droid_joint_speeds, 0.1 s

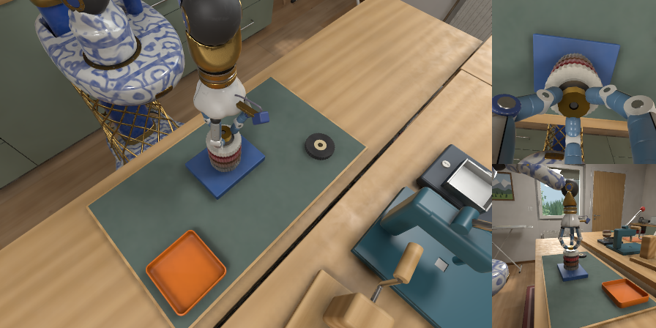R joints -39 32 -50 99 28 62 92, 524 11 950, 1 0 -100, -39 -92 0, 30, tips 0 -23 146, 19 12 146, -21 11 146. Torso joints 490. Base. Camera 786 -190 1411, -33 35 -88, 69 72 2

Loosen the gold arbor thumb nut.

[0.27, -0.17, 0.46, 0.02, -0.38, -0.12, -1.71, 0.89, 0.000, 0.000, 0.000, 0.000, 0.000, 0.000, 0.000, 0.000, 0.000, 0.000, 0.000, 0.000, 0.00]
